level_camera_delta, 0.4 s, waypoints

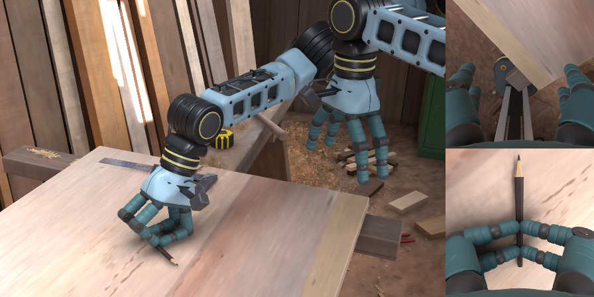R -118 513 735, -35 90 -26, -72 -43 -54, 0, tips 19 -8 108, 19 8 108, -19 7 108, -19 -7 108. L 193 370 772, 0 100 0, -44 0 90, 112, tips 19 66 131, 19 -66 131, -19 -66 131, -19 66 131. Camera 570, 0 42 91, 100 0 0

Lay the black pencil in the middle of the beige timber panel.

R500500501t500504497i500494495m500492494r500508494 L500500500500500500500
